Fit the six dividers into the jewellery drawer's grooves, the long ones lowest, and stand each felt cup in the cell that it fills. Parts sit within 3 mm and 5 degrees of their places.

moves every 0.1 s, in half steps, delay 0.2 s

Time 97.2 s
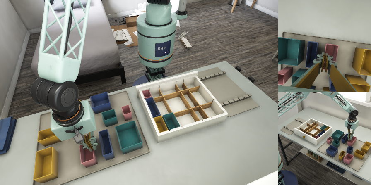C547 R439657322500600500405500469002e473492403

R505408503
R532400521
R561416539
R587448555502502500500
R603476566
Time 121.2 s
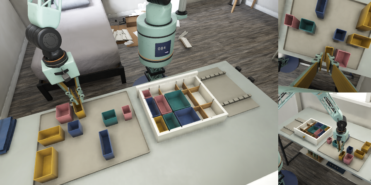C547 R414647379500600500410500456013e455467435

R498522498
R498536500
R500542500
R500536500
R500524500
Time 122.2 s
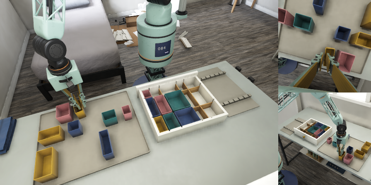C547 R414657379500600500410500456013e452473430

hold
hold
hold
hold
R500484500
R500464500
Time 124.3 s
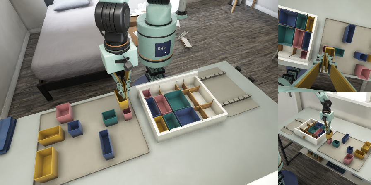C547 R478631372497600500407497463002e497448435

R630500486499506496500
R630500486
R629502488501504496500
R629502488501504496500
R630502486499504496500
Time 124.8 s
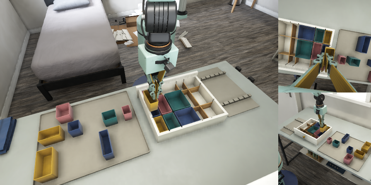C547 R513631368497600500406497467002e518447432

R630500486499504494500
R630502486499504494500
R629504488
R625504489499502496500
R606506489
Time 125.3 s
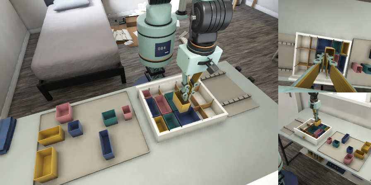C547 R547631364497600500404498470002e539449430

R584512491501502496500
R555516493
R531518498
R513514498
hold
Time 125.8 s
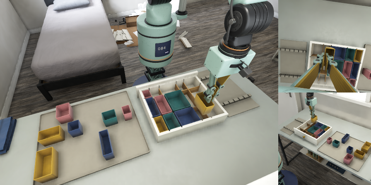C547 R570633362498600500404498472002e554453428

hold
hold
R500508500
R500518502
R500526500
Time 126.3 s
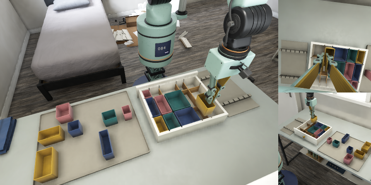C547 R571635362499600500404499472002e555454427

R500528500498500500500
R500532500
R500538502
R500548500
R500554500
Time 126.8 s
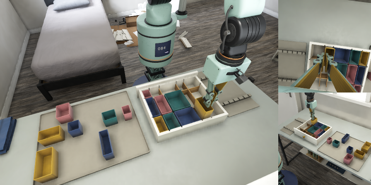C547 R571644362499600500404499472002e556459422

R500550500
R500538500
R500526500
R500520500500500500510
R500510500500500500507
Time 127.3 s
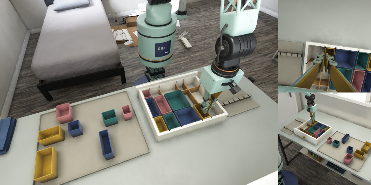C547 R571655362499600500404499472002e558465416

hold
hold
hold
hold
R500486500
R498468500
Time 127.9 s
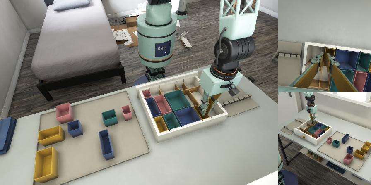C547 R571657362499600500404499472013e558467414

R484444497
R466432489
R429446479
R399470467
R385492462
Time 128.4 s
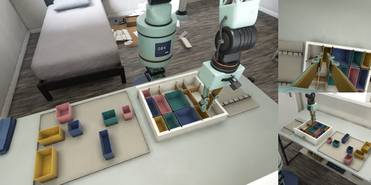C547 R565644360499600499404499472013e551458421

R383498464
R383500464500498502500
R381502463
R381502465
R381502463
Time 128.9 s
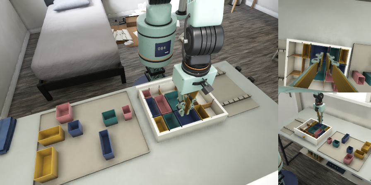C547 R538642352501600500404501471013e534460418

R381502463
R382502466499498504500
R383502464
R381502463
R381502463
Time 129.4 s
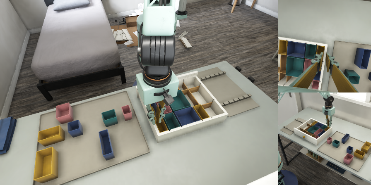C547 R503642341501600501405501470013e510466413

R381502463
R383504464500498502500
R389506465
R406512471497500504500
R429516477
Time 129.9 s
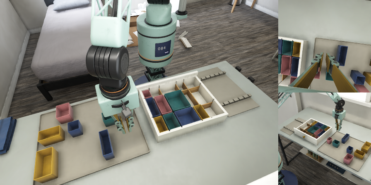C547 R471642332502600501405502469013e491474410

R458522487
R481524494
R494516499
hold
hold
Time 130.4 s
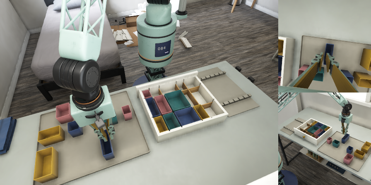C547 R458647328501600501405501469013e485480407

hold
R502510500
R502522500
R500536500
R500542500
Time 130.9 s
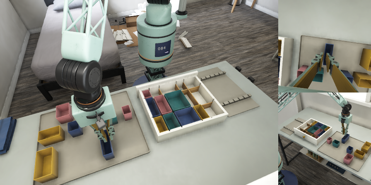C547 R457648328500600500405500469013e485480407

R500536500
R500524500
R500510500
hold
hold
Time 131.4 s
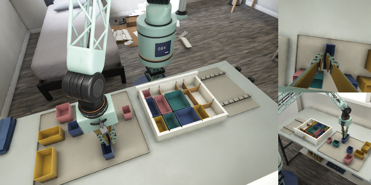C547 R457657328500600500405500469013e484486403

R500498500500500500487
hold
hold
hold
hold
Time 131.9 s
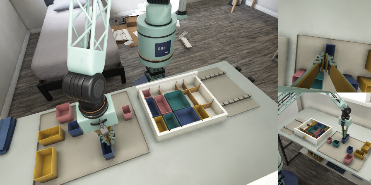C547 R458657328500600500405500469002e484486403

hold
R500486500
R500468500
R500438502
R504416503
R524404513
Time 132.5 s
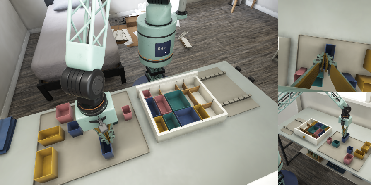C547 R458652328500600500405500469002e484484405

R549412528
R577440544
R597468555
R606490559
R608498561
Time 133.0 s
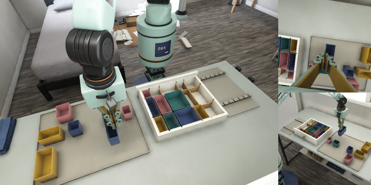C547 R473631336499600498405499469002e496463418

R606502561503502496500
R606502561
R606500561
R606500561504500499500
R608500561
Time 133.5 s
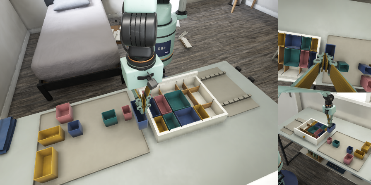C547 R501631352499600498404498470002e513453426

R608502561
R606502561503502496500
R606502561
R606500561
R606500561
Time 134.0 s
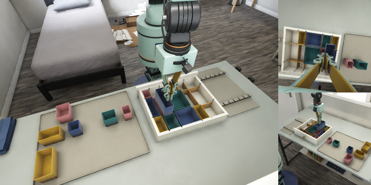C547 R530631369498600499404497472002e531446433

R604502560
R601504557
R586508548
R568512538
R542516523
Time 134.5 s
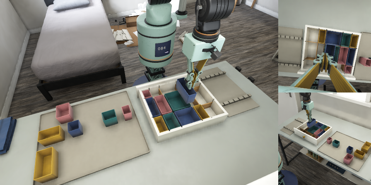C547 R557631384497600499404497471002e547443440

R522518511
R507512504
hold
R500500500500502500500
hold
